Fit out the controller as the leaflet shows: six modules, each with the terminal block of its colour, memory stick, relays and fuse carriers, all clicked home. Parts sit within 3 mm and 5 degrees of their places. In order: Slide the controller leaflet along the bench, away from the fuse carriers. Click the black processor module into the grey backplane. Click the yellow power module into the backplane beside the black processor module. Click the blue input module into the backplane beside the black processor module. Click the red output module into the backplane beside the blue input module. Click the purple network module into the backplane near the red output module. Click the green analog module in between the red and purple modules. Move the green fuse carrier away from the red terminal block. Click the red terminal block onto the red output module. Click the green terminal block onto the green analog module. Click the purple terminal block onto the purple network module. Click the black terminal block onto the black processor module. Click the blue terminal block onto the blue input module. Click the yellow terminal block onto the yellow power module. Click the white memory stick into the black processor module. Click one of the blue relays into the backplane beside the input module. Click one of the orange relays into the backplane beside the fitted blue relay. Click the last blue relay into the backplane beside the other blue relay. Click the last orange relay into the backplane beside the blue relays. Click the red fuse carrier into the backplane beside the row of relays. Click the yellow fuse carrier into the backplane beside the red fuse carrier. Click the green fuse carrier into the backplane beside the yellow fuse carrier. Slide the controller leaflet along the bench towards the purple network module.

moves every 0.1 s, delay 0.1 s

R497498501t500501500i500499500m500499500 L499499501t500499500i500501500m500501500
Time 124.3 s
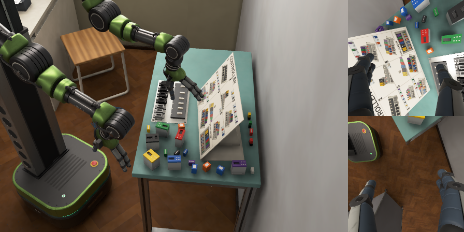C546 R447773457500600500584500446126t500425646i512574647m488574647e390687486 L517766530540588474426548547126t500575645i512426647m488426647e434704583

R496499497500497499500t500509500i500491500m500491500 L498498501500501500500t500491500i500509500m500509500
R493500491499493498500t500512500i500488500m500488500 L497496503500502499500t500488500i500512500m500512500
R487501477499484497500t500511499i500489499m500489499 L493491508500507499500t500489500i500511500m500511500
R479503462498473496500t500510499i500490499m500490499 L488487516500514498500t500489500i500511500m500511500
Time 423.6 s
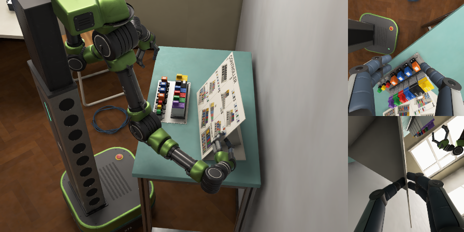C546 R555791496500495600413450498000t500493645i512508646m488508647e476775497 L473787615500600500576500565061t500539646i512461647m488461647e389780611

hold
Rt500506498i500495498m500494498
Rt500501500i500500501m500499500
Rt500499500i500502500m500501500
Rt500498500i500503500m500503500
Rt500496499i500504499m500504499
Rt500491499i500507499m500508499
Rt500484499i500515500m500514499
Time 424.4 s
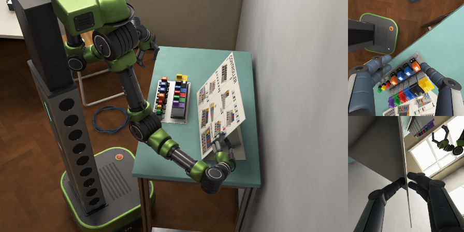C546 R555791496500495600414450498003t500491646i512511647m488511647e476775497 L473787615500600500576500565061t500539646i512461647m488461647e389780611

Rt500483500i500515501m500515500
hold
Ri500505500
hold
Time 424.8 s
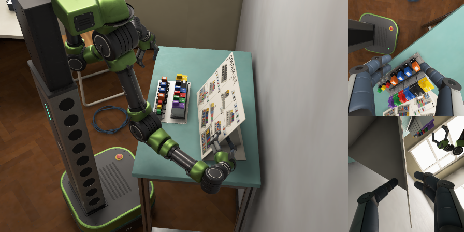C546 R555791496500495600414450498036t500473645i512526647m488526647e476775497 L473787615500600500576500565061t500539646i512461647m488461647e389780611

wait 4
R499499499
R499499497
R499499493
R498500486
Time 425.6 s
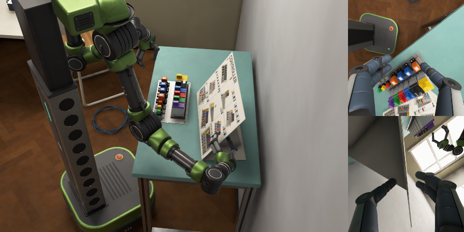C546 R555791495500495600413450498040t500471645i512528647m488528647e476775497 L473787615500600500576500565061t500539646i512461647m488461647e389780611

R499500479
R499499474
R499499474
R499499478
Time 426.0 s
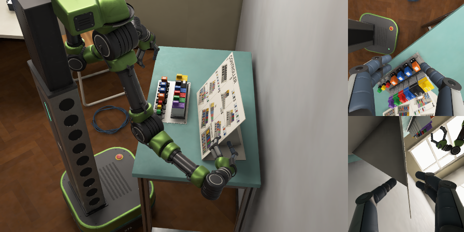C546 R555792489500495600414450498040t500471645i512528647m488528647e478773493 L473787615500600500576500565061t500539646i512461647m488461647e389780611

R499500485
R499499491
hold
hold
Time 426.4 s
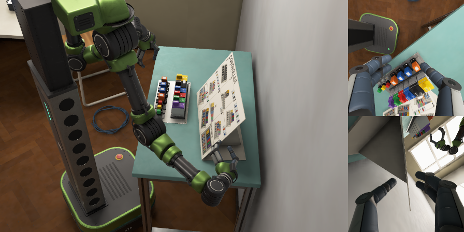C546 R555792483500495600414450498040t500471645i512528647m488528647e481771489 L473787615500600500576500565061t500539646i512461647m488461647e389780611

hold
hold
hold
hold
R499498501
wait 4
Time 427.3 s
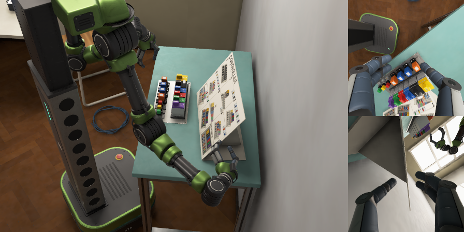C546 R555791483500495600414450498040t500471645i512528647m488528647e481771489 L473787615500600500576500565061t500539646i512461647m488461647e389780611

hold
hold
hold
hold
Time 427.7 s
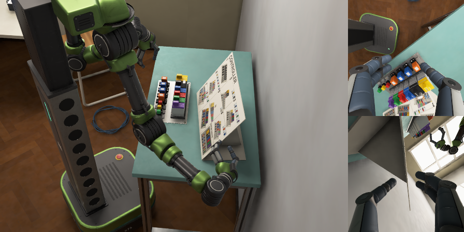C546 R555791483500495600414450498040t500471645i512528647m488528647e481771489 L473787615500600500576500565061t500539646i512461647m488461647e389780611

hold
hold
hold
hold
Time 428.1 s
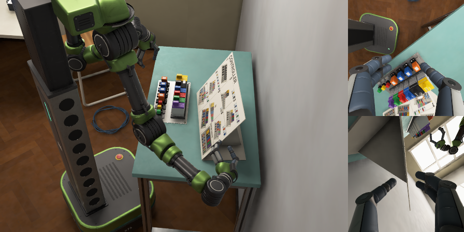C546 R555791483500495600414450498040t500471645i512528647m488528647e481771489 L473787615500600500576500565061t500539646i512461647m488461647e389780611

done
